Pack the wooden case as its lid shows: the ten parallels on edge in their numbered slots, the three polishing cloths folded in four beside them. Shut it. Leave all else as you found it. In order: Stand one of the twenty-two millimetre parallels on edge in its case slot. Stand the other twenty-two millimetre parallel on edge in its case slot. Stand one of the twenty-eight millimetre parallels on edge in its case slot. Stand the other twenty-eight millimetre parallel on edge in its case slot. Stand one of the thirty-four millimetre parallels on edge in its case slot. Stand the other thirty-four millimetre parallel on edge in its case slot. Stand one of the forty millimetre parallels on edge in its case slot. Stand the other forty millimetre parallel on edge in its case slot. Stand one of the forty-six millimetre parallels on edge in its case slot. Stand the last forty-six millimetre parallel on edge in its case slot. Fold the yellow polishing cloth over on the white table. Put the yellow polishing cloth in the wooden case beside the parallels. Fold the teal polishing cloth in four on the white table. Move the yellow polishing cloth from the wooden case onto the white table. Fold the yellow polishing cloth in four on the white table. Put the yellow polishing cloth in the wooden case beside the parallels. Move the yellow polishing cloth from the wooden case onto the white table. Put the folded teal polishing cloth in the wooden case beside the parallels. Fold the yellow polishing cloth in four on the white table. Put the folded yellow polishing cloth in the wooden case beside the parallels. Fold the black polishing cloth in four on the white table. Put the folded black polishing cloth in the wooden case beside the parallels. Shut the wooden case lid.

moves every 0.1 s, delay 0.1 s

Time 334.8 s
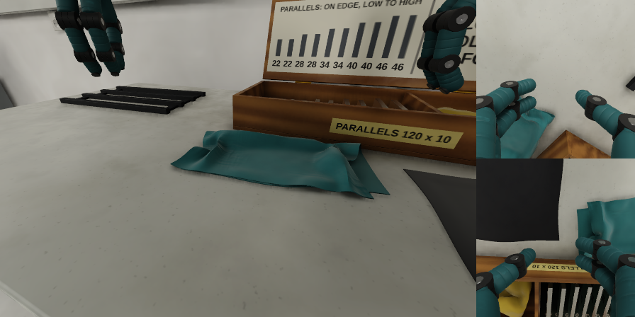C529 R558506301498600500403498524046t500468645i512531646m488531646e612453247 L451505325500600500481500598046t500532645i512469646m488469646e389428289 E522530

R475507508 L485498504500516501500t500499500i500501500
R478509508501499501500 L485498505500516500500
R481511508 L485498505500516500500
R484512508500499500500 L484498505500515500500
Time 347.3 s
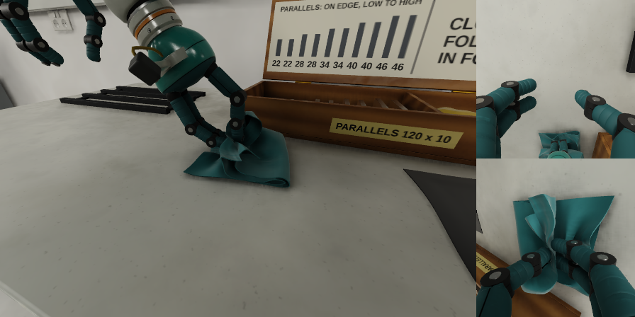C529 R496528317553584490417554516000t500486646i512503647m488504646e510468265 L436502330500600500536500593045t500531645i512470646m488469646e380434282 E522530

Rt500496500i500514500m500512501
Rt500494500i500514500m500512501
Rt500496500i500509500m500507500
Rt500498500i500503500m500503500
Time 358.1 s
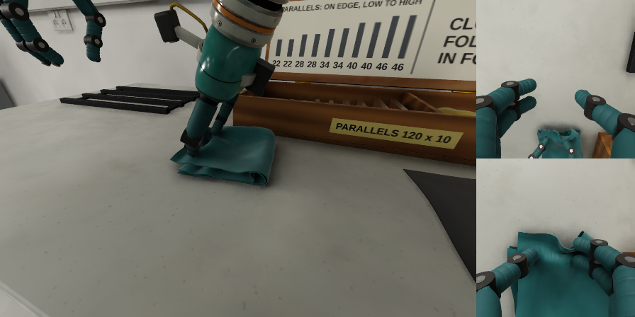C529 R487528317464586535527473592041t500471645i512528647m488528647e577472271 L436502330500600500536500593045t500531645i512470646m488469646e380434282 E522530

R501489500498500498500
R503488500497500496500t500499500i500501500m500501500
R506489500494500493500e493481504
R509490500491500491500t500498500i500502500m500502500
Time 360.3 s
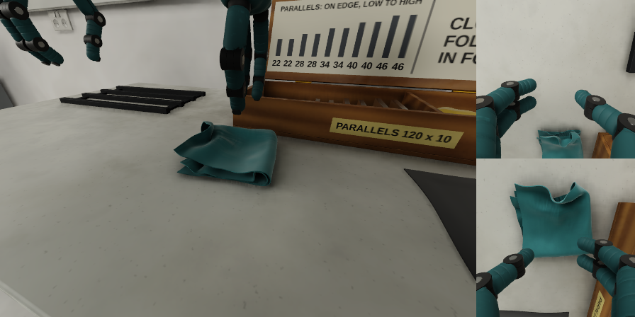C529 R503513317500600502523498597050t500466645i512533647m488533647e565454275 L436502330500600500536500593045t500531645i512470646m488469646e380434282 E522530

R536490503
R537490502
R538494502
R539495503t500501500i500499500m500499500
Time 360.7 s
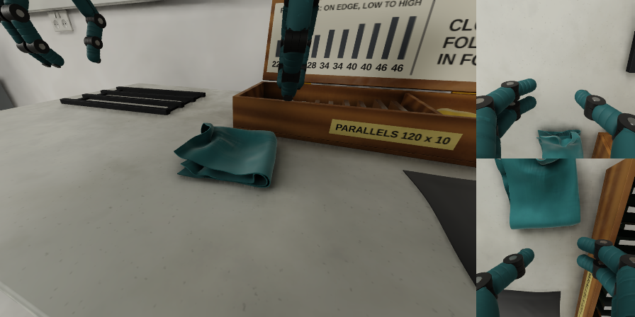C530 R523509314500600502525498597050t500466645i512533647m488533647e580452266 L440502328500600500538500592045t500531645i512470646m488469646e383433282 E522530

R540498503500501500500
R541499503500502500500 L500500500
R541500503500502499500e523498487
R541501504499502499500e521497487
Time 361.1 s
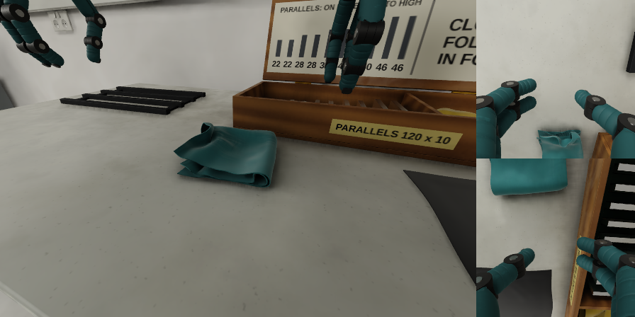C530 R540507315500600502526498596049t500467645i512532647m488532647e592452261 L440502328500600500538500592045t500531645i512470646m488469646e383433282 E522530

R541501504499502500500t500501500i500499500m500499500
R541500503500502500500
R542500503500502500500t500504499i500496499m500496499
R541500503500502500500t500501500i500499500m500499500
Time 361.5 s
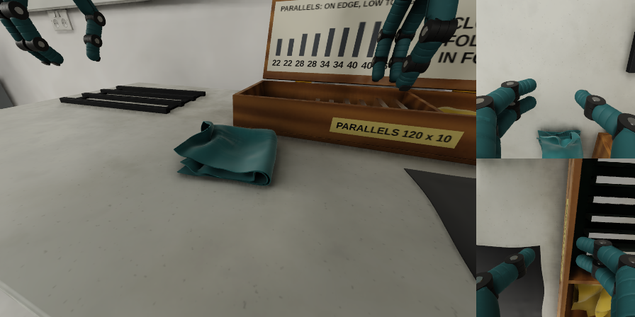C529 R554507321500600502527498596047t500467645i512532647m488532647e598452260 L436502330500600500536500593045t500531645i512470646m488469646e380434282 E522530

R541501503t500504499i500496499m500496499
R541501503500501500500t500500501i500500501m500500501
R541501504500502500500
R542500504500502500500t500500501i500500501m500500501e508497492
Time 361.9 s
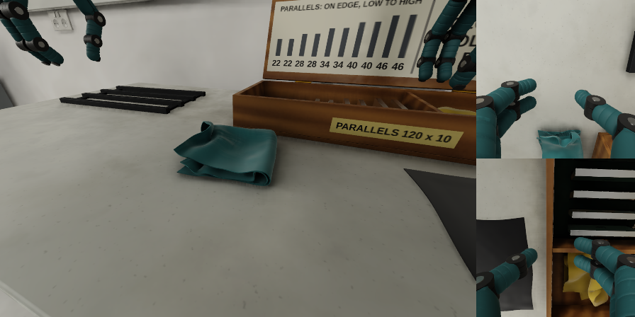C529 R573508322500600501529499596042t500470645i512529646m488529646e605453255 L436502330500600500536500593045t500531645i512470646m488469646e380434282 E522530

R541500503500502500500
R541500503500502500500
R541502503499502499500
R542501504
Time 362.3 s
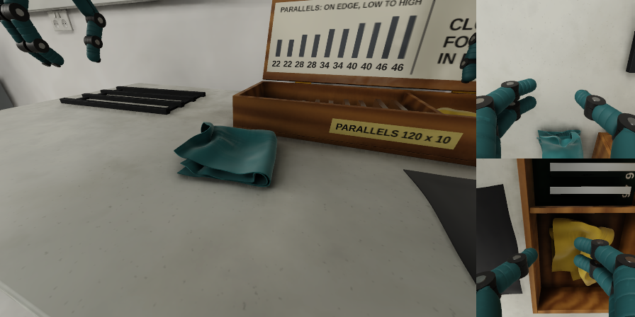C530 R595508319499600501534500594042t500470646i512529647m488529647e611453246 L440502328500600500538500592045t500531645i512470646m488469646e383433282 E522530

R541501504500502500500
R539501503t500501500i500499500m500499500
R534500502500501500500
R528500502500501499500
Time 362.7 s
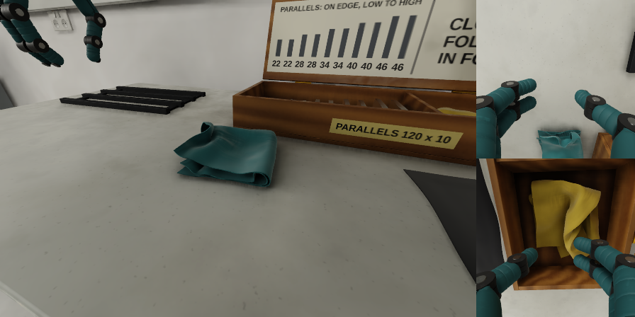C530 R613508320499600500537500593042t500470646i512529647m488529647e612454245 L440502329500600500538500592045t500531645i512470646m488469646e383433282 E522530

R518500502500501499500
R508500502
R502500501
hold
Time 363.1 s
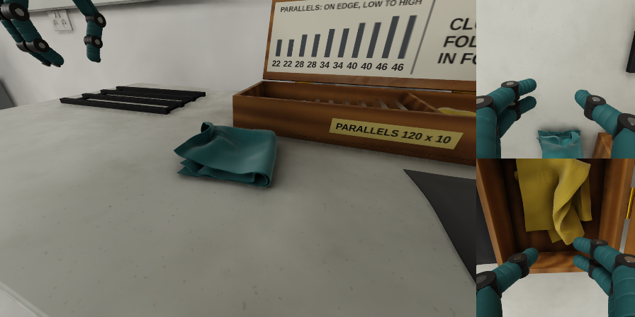C530 R622508320500600500538500593040t500471646i512528647m488528647e610455247 L440502329500600500538500592045t500531645i512470646m488469646e383433282 E522530

hold
E492497
E468489
E436477
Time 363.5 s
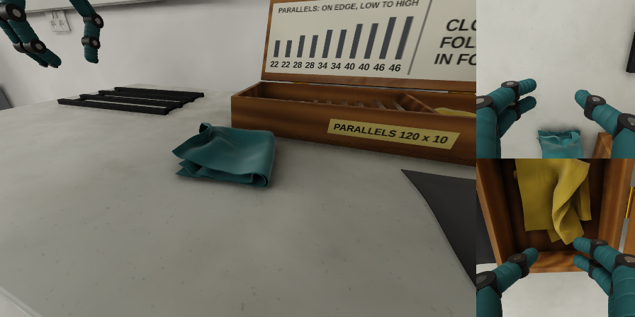C530 R621508321500600500537500593040t500471646i512528647m488528647e610455248 L439502328500600500538500593045t500531645i512470646m488469646e383433281 E521530

E404466
E385459
E382458
E398464
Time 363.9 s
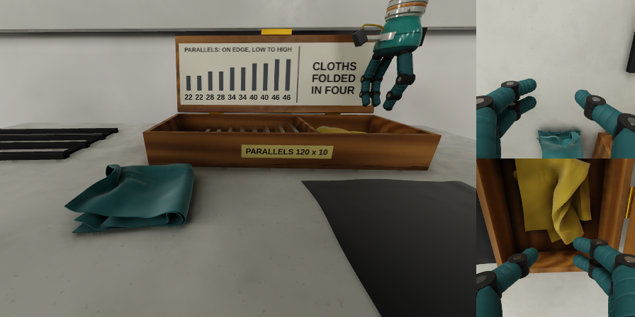C523 R576514356500600500503500600040t500471646i512528647m488528647e591461283 L403508300500600500503500600045t500531645i512470646m488469646e365439237 E498521

E429475
hold
hold
hold
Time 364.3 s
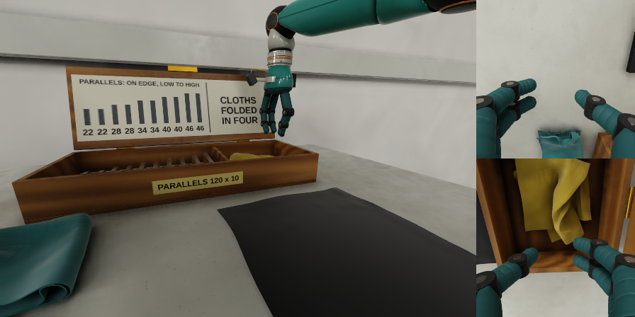C515 R528516379500600500466500594040t500471646i512528647m488528647e569463316 L388510263500600500466500594045t500531645i512470646m488469646e376441190 E480515

hold
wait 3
R500501501
R500504502
R500509503
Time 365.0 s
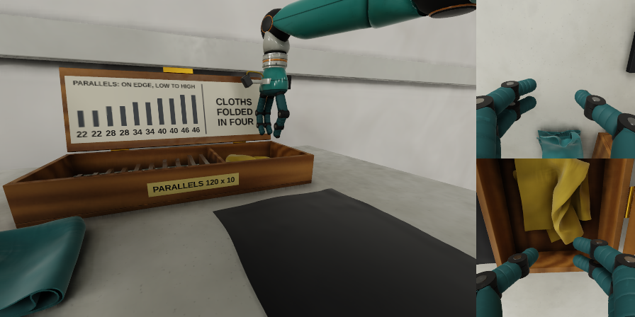C515 R525517379500600500464500593040t500471646i512528647m488528647e567463318 L387510261500600500465500594045t500531645i512470646m488469646e377441188 E480515

R501514505
R501517507
R500519507
R500518506
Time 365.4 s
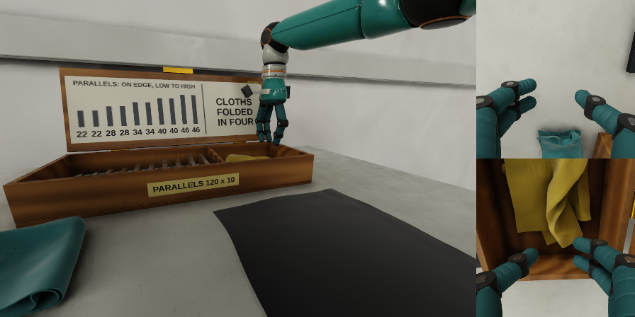C515 R526523382500600500464500593040t500471646i512528647m488528647e564466318 L387510261500600500465500594045t500531645i512470646m488469646e377441188 E480515

R500517504
R500515502
R501513501
R500512501
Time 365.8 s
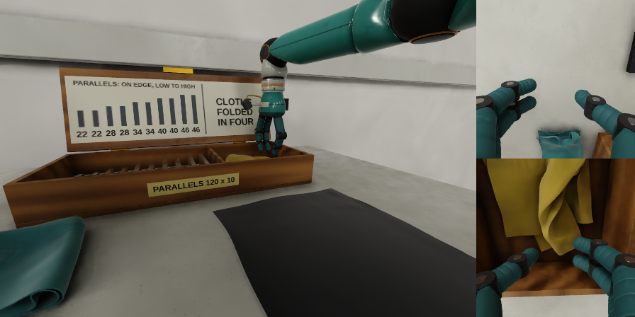C515 R526530383500600500464500593040t500471646i512528647m488528647e562470318 L387510261500600500465500594045t500531645i512470646m488469646e377441188 E480515

R499513500e499503500
R499512500
R501509500
R501507500
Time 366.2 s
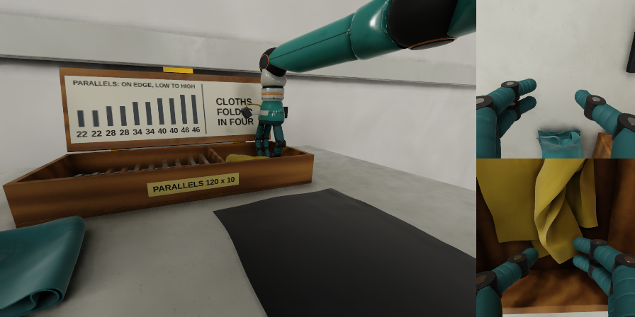C515 R526535383500600500464500593040t500471646i512528647m488528647e561472318 L387510261500600500465500594045t500531645i512470646m488469646e377441188 E480515

R500504500
hold
hold
hold
Rt500506500i500494500m500494500
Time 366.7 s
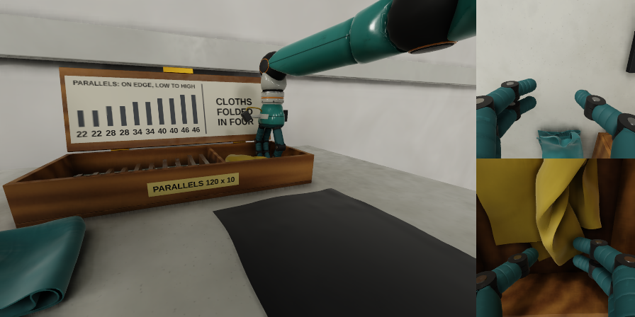C515 R526537383500600500464500593040t500471646i512528647m488528647e561473318 L387510261500600500465500594045t500531645i512470646m488469646e377441188 E480515

hold
Rt500506500i500494500m500494500
Rt500506500i500494500m500494500
Rt500506500i500494500m500494500
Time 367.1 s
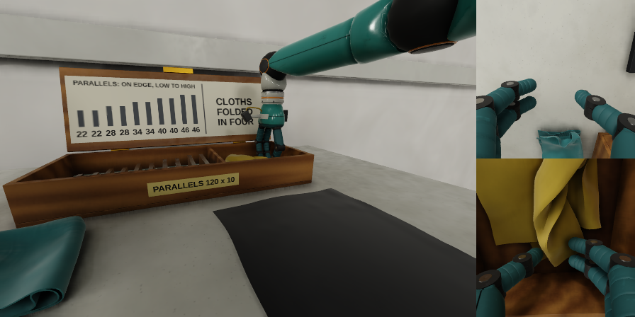C515 R526537383500600500464500593028t500477646i512522647m488523647e561473318 L387510261500600500465500594045t500531645i512470646m488469646e377441188 E480515

Rt500506500i500494500m500494500
Rt500506500i500494500m500494500
Rt500506500i500494500m500494500
Rt500506500i500493500m500494500
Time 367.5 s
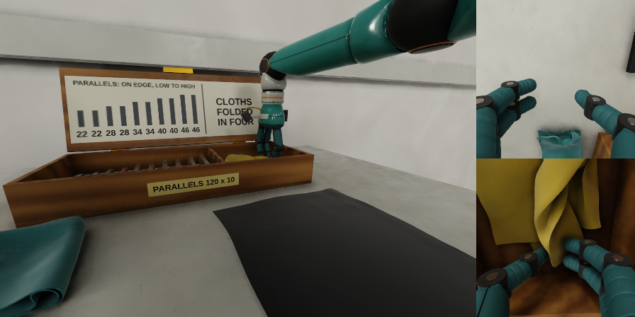C515 R526537383500600500464500593014t500484646i512516647m488516647e561473318 L387510261500600500465500594045t500531645i512470646m488469646e377441188 E480515

Rt500506499i500493499m500493499
Rt500506499i500493499m500493499
Rt500505500i500494500m500494500
Rt500504500i500495500m500495500
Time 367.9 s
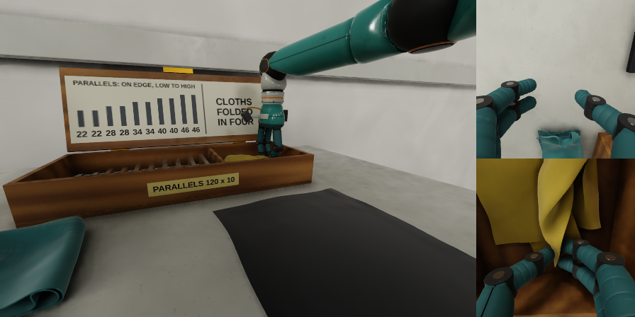C515 R526537383500600500464500593000t500491645i512508647m488508647e561473318 L387510261500600500465500594045t500531645i512470646m488469646e377441188 E480515

Rt500505500i500494500m500494500
Rt500506499i500492499m500493499
Rt500504498i500495498m500496498
Rt500508496i500492496m500492496
Rt500512495i500489495m500490496
Rm500490496
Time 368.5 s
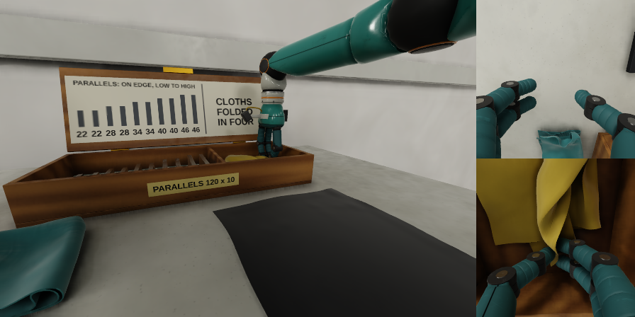C515 R526537383500600500464500593000t500492646i512506648m488506648e561473318 L387510261500600500465500594045t500531645i512470646m488469646e377441188 E480515

Ri500490496
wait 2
R500499500
R500498500
R499495499
R497491499
R496488499
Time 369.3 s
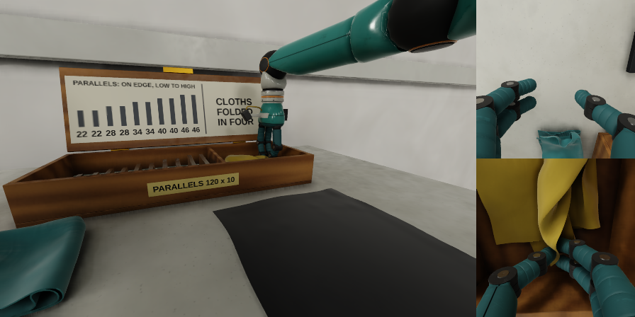C515 R526536383500600500464500593000t500492647i512506648m488506648e562472318 L387510261500600500465500594045t500531645i512470646m488469646e377441188 E480515

R496488498
R495488498
R494488499500500501500
R491488499501500501500
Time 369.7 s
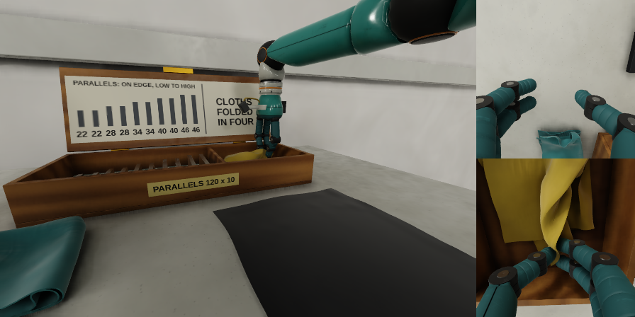C515 R524531382500600500464500593000t500492647i512506648m488506648e561470318 L387510261500600500465500594045t500531645i512470646m488469646e377441188 E480515

R490488499502500501500
R489488498503500501500
R488489499
R488489499502500501500
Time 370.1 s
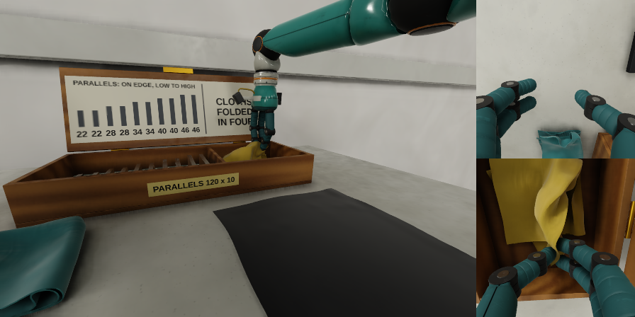C515 R519525382499600503464497593000t500492647i512506648m488506648e561467318 L387510261500600500465500594045t500531645i512470646m488469646e377441188 E480515

R488489499503500501500
R489488499503500501500
R489489498502500501500
R489490498502500501500
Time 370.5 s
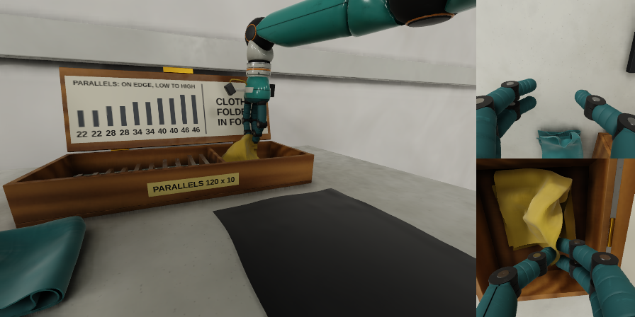C515 R514520382497600507464493593000t500492646i512506648m488506648e560465318 L387510261500600500465500594045t500531645i512470646m488469646e377441188 E480515

R490491499502500501500
R494494500
R497497500
hold
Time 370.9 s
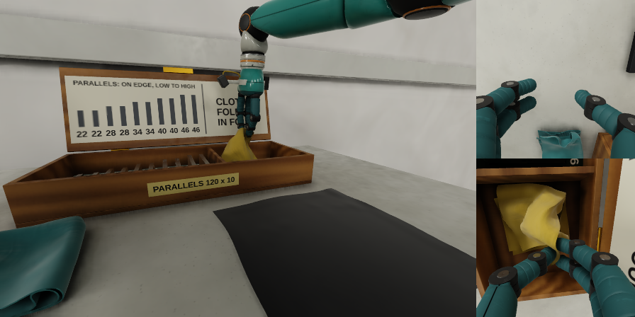C515 R510517381496599509465490593000t500492647i512506648m488506648e559463318 L387510261500600500465500594045t500531645i512470646m488469646e377441188 E480515

hold
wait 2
R500499500t500512494i500489495m500489495
R500496499t500513494i500488495
R499490497
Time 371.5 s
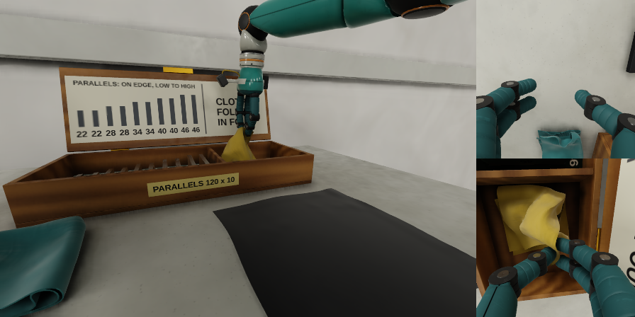C515 R510516381496600509465490593000t500492646i512506648m488506648e558463318 L387510261500600500465500594045t500531645i512470646m488469646e377441188 E480515

R498484495m500489495e502488499
R498479494
R497476493
R497474493
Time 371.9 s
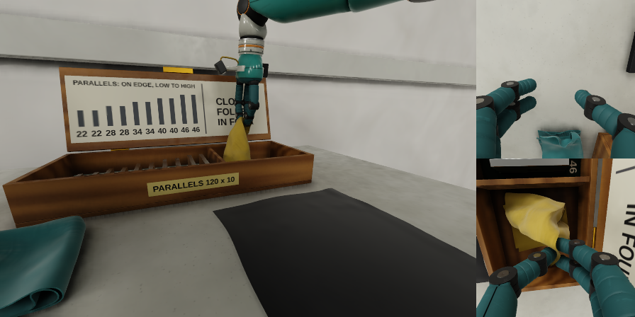C515 R509508379496599509465490593000t500493646i512506648m488506648e559459317 L387510261500600500465500594045t500531645i512470646m488469646e377441188 E480515

R497474493
R497474492
R497474492
R498475490501500500500
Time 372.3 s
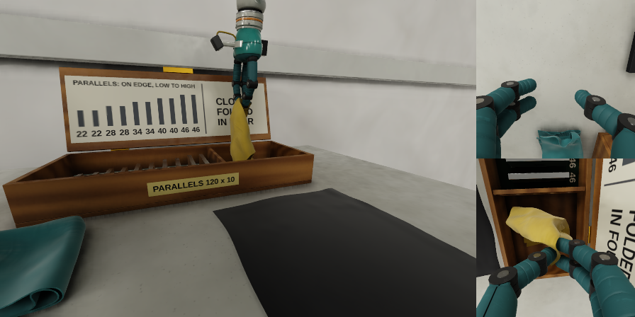C515 R508497376496599509465490593000t500493646i512506648m488506648e559453316 L387510261500600500465500594045t500531645i512470646m488469646e377441188 E480515

R498475488
R499477485501500500500
R499477484501500500500
R499478484501500500500e509486495
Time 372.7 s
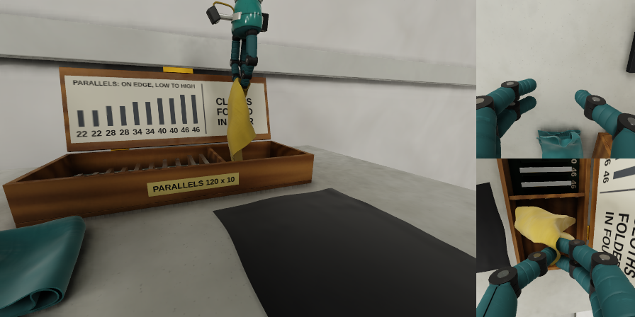C515 R507486370496599511465488593000t500493646i512506648m488506648e562448315 L387510261500600500465500594045t500531645i512470646m488469646e377441188 E480515

R499478484502500501500
R499478484
R499478484501500500500
R498477483501500500500
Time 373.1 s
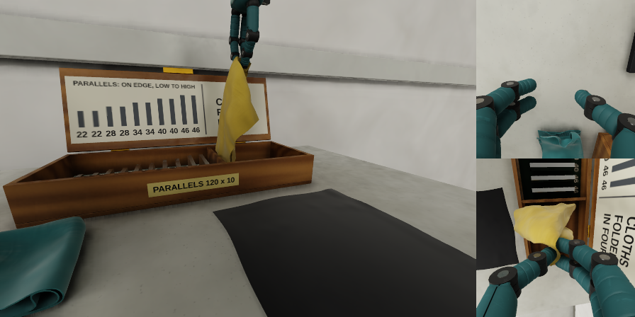C515 R506477363495599514465485593000t500493646i512506648m488506648e566443313 L387510261500600500465500594045t500531645i512470646m488469646e377441188 E480515

R498479483501500501500
R497482481500500500500
R495485480
R492488478498500499500
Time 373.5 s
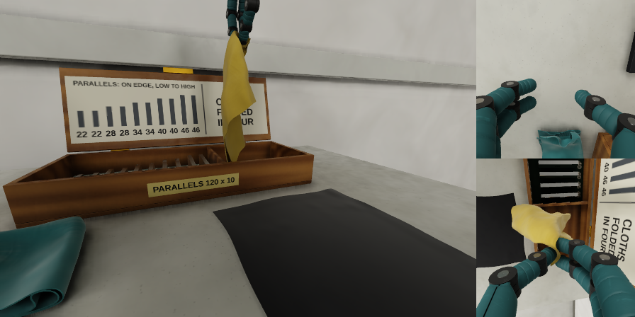C515 R505468355495599515465484592000t500493646i512506648m488506648e568439312 L387510261500600500465500594045t500531645i512470646m488469646e377441188 E480515

R491491477496500499500e496487495
R490491476496500499500e496484494
R490490475496500499500e495488495
R490492476496500498500e494488494 Le501498500
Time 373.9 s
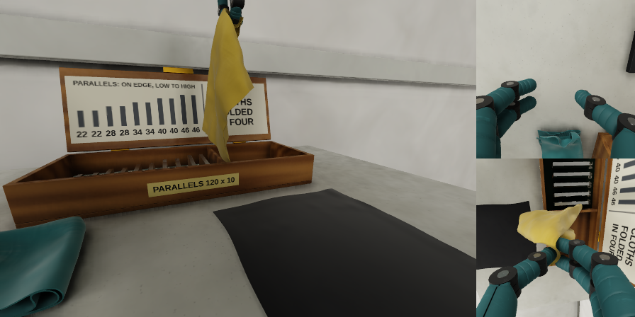C515 R501463345496599510465489593000t500493646i512506648m488506648e566434309 L387510261500600500465500594045t500531645i512470646m488469646e377441188 E480515

R490492477496500498500e493487493
R491492476497500499500e493487494
R491490476497500499500e494487493
R490491476496500499500e494487492
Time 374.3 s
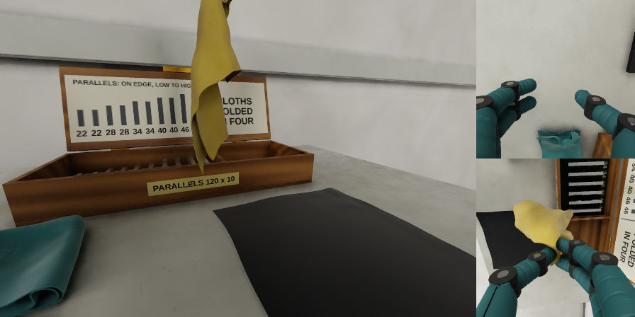C515 R497459334498600506465494593000t500493646i512506648m488506648e564428307 L387510261500600500465500594045t500531645i512470646m488469646e377441188 E480515

R490492478496500499500e493489493
R492493481497500499500
R494495484498500499500e495493495
R496496489e498491494
